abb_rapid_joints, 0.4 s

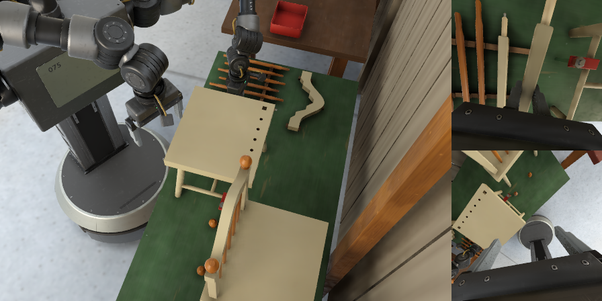R joints 155 -11 -134 90 -25 63 -157, 456 30 534, 0 0 -100, 0 -100 0, 110. L joints 74 85 -112 127 -50 -26 -32, 292 465 94, 13 -4 -99, 43 -90 9, 21. Torso joints 556. Base. Camera 981 -229 1375, -38 34 -86, 66 75 1
T_ROB_R: MoveAbsJ [154.6,-10.7,-133.7,89.5,-25.3,63.1,-156.7], vmax, fine, tool0;
T_ROB_R: g_MoveTo 110.0;
T_ROB_L: MoveAbsJ [73.8,85.5,-112.0,127.5,-50.4,-25.5,-31.6], vmax, fine, tool0;
T_ROB_L: g_MoveTo 21.5;
Set_torso [556.4];
Set_base [0.0,0.0,0.0];

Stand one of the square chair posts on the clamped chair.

T_ROB_R: MoveAbsJ [154.7,-10.7,-133.7,89.5,-25.4,63.2,-156.7], vmax, fine, tool0;
T_ROB_L: MoveAbsJ [86.4,99.9,-105.5,135.9,-52.5,-16.9,-46.6], vmax, fine, tool0;
T_ROB_L: g_MoveTo 0.2;
